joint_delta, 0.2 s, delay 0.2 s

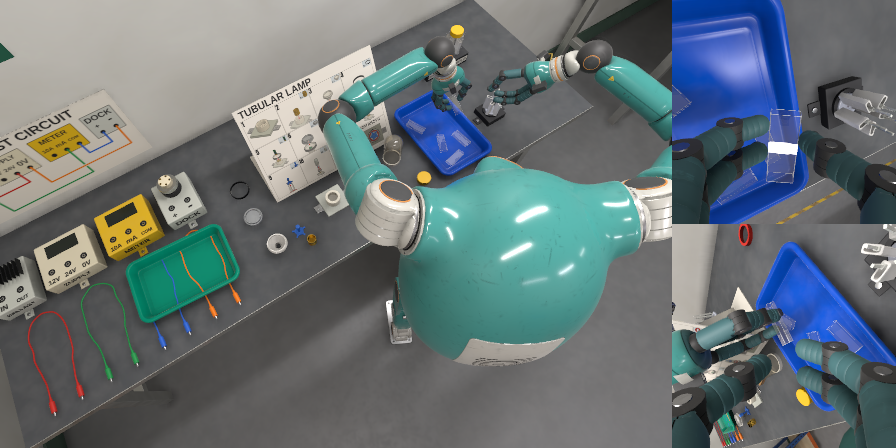R joints 53 60 -35 111 -87 61 -24, 474 -101 191, 20 70 -69, -18 -67 -72, 18, tips 0 -18 146, 12 17 147, -12 17 146. L joints 73 35 -53 92 -106 79 -8, 507 -3 122, 14 -37 -92, 27 -88 39, 21, tips 0 19 145, 12 -19 146, -12 -20 146. Torso joints 479. Base. Camera -281 307 1074, 39 4 -92, -1 -100 -5

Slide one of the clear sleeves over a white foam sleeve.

R500500500500500500500501t500500500i500500500m500500500 L443516565556485454744498t500499499i500501500m500500500
